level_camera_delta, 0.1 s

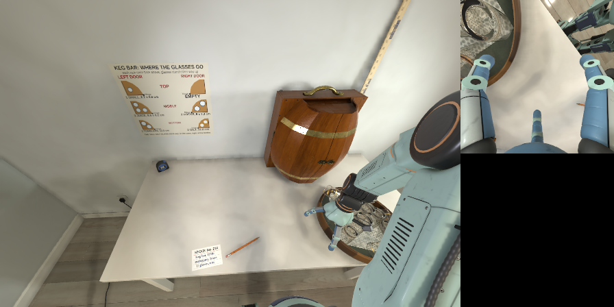R 401 665 266, -5 100 -9, -96 -7 -28, 142, tips 0 -82 147, 71 41 147, -71 41 147. Base. Head -3 43. Camera 784, 0 68 73, 100 0 0

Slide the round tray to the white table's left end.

R501535504501504499500i500500500m500500500 B500500500
